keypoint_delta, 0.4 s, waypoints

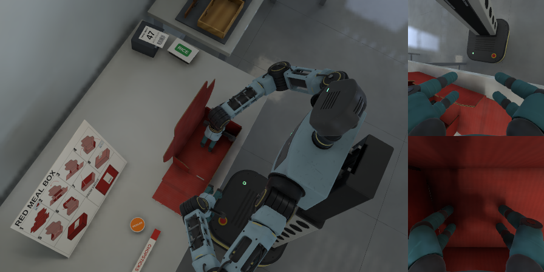R 207 1577 627, 0 100 1, -49 1 -87, 76, tips 19 -46 131, 19 46 131, -19 45 131, -19 -46 131. L 200 1520 339, 42 87 28, -34 43 -83, 57, tips 19 37 119, 19 -37 119, -19 -37 119, -19 37 119. Base. Camera 1594, 10 92 37, 99 -11 0

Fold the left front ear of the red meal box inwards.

R497511497506496503510504511i500497501m500508501r500501500 L500544501481507508490501512t500499500i500500500m500500500r500500500 B500500500
